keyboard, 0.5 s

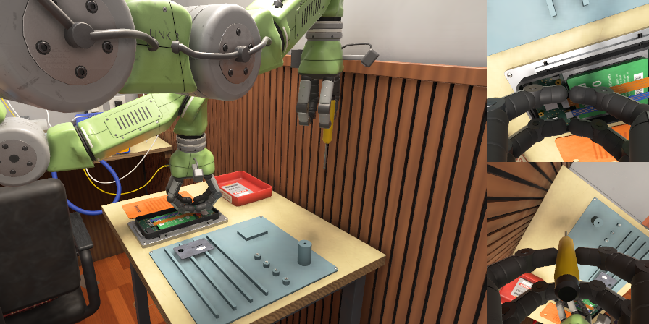R 134 157 630, 0 100 0, -38 0 -93, 11, tips 19 -14 130, 18 13 131, -18 6 130, -18 -6 130. L -112 366 719, -3 99 10, -97 0 -25, 1, tips 18 8 131, 18 -9 131, -18 -8 130, -18 9 131. Base. Camera 1218, 0 34 94, 100 0 0

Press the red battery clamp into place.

R> x11 L> a4 r3 s13 k3 e43 j1 x1 thumb 0 -2 -2 index 0 4 -2 middle 0 3 -2 ring 0 -4 -2
